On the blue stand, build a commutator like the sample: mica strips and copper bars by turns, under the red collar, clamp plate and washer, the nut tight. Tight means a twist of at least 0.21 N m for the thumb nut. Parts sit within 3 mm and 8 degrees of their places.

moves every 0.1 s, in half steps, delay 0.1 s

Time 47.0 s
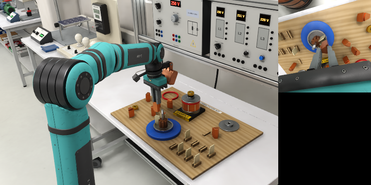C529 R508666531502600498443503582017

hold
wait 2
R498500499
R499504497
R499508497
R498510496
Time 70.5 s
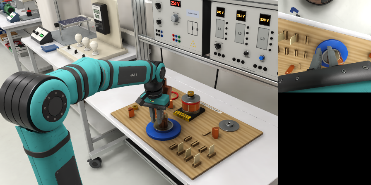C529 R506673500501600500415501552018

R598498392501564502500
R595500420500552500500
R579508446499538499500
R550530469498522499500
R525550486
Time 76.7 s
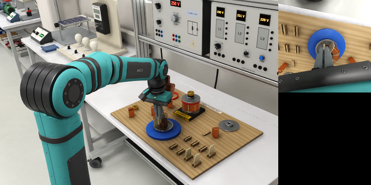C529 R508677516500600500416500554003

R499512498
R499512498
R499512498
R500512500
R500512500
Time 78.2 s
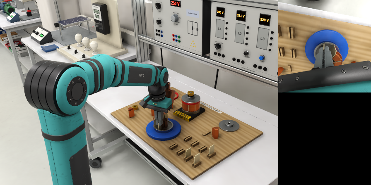C529 R508685516500600500416500554004

hold
hold
hold
hold
R499484498
R499468498
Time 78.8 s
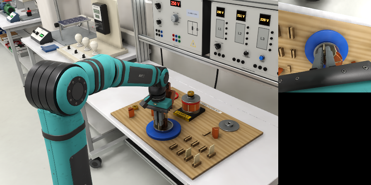C529 R508685516500600500416500554009

R499438498
R501416497
R500404500500496500500
R502406506500490500500
R507428526499472498500
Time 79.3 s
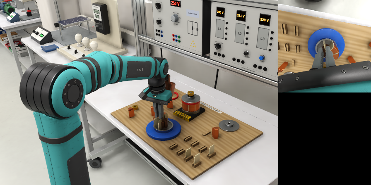C529 R508673516500600501416500554009

R517454551499452498500
R527478584500422500500
R536494609500398500523
R541506626500382500500
R544518632500376500500
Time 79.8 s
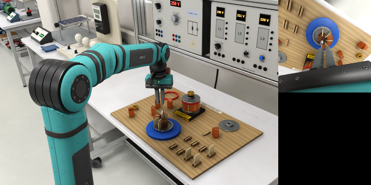C529 R512664528500600500402500517018

R542536632500372500500
R541552631500372500500
R540564626502378501500
R538566617503388499500
R531564595503410500500
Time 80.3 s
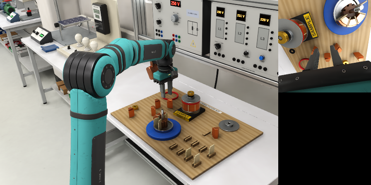C529 R521672556500600499425500433032

R520558566502434499500
R510542536502462499500
R504524513
R501508502
hold
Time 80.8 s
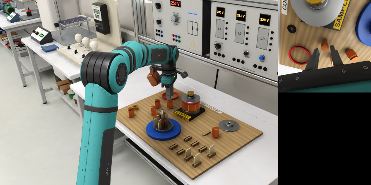C529 R526683570500600500463500407032

hold
R499508498500502500500
R499516498498504501500
R499518498
hold
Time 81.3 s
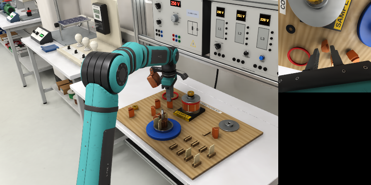C529 R526685570500600500462500407032

R499502498
R499498498500500500468
hold
hold
hold
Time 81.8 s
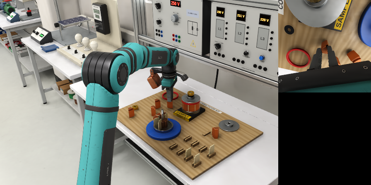C529 R526686570500600499462499408017

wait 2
R499496498
R496484495
R490468491502502499500
R468438474502510499500
R444412454502518499500
R419394424502528499500
R406390398502536499500
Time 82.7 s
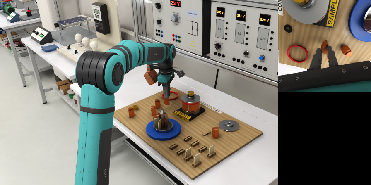C529 R520677566500600500456500410017

R411408375502542499500
R426430362502546499500
R450460351500546500500
R471480345500544500500
R490492354500540500500
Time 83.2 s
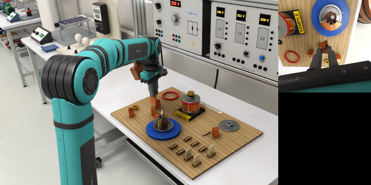C529 R505662540501600501431502428017

R503496371501534499500
R510498407500524500500
R508498442500514500500
R504500471
R501506488
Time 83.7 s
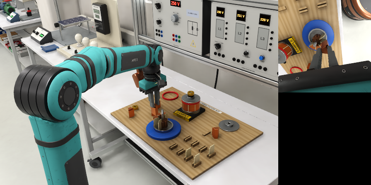C529 R505662518502600502418502442017

R499518494
R500528497
R500526497
hold
hold
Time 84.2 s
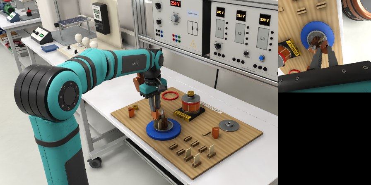C529 R505667518502600502418502443017

hold
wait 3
R498500499
R498504499500502500500
R498510499
R498510499
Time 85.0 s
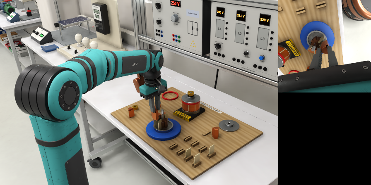C529 R505668518502600501418502443017

R501512498501500498500
R501510498
R501512498
R500510500
R500510500
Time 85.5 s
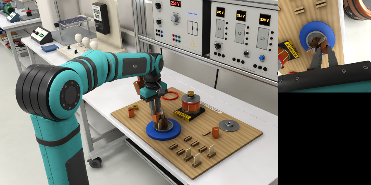C529 R505671518502600502418503443017

R503510499
R503510499
R503512499
R501512498
R501512498
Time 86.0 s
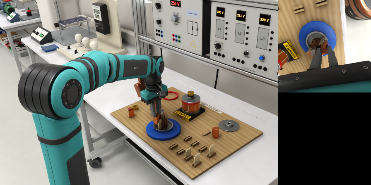C529 R506674518502600502418503443017

R501510498
R500510500
R500510500
R500510500
R503510499
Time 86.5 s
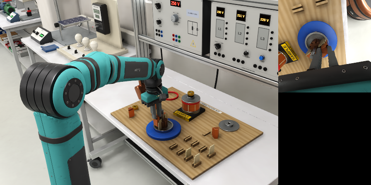C529 R506677519502600502418503443017

R501510498
R501508498500500500508
R499506497
R499502497500500500510
R499500497500500500503
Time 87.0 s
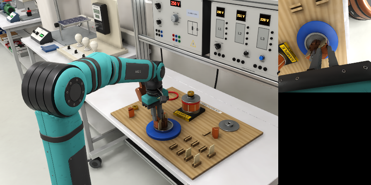C529 R506679519502600502418503443024

R501498498
hold
hold
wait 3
R495480497
R495466494
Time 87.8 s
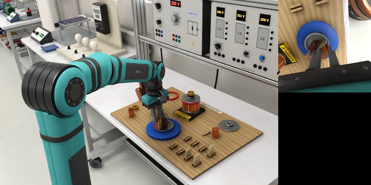C529 R507679519502600502418503443021

R496458492500502500500
R502462487500508500500
R514476469500528500500
R528486447500550500500
R547494414500580500500
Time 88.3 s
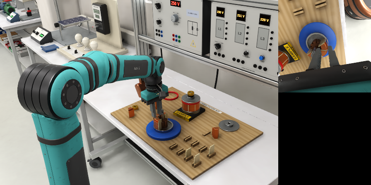C529 R507673517502600501415503447021

R561496392499602502497
R569496374499618502500
R574498366500624502500
R573498365500626502500
R572498366500624500500
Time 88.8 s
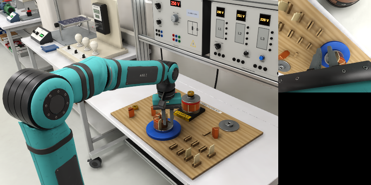C529 R519673496501600500401501514018

R564498383500610500500
R553498402500592500500
R536498433500562500500
R522500460499536499500
R509512482498516499500
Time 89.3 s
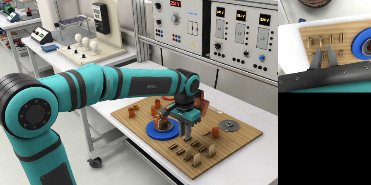C529 R531673473500600501437499578018

R502528494
R500546497
R498556499
R498546499
R498530499
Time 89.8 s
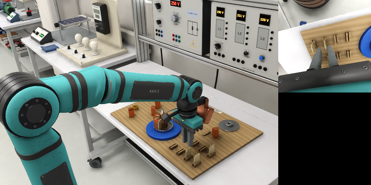C529 R533679471500600500443500582018

hold
hold
hold
hold
R498512499
R498524499
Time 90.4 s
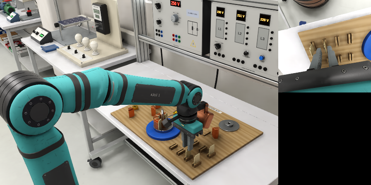C529 R533683471500600500443500582018

R497536501
R499536502
R498526499
hold
hold
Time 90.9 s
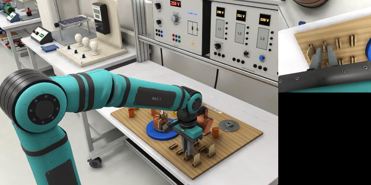C529 R533690471500600500443500582018

R498498499500500500483
hold
hold
hold
hold
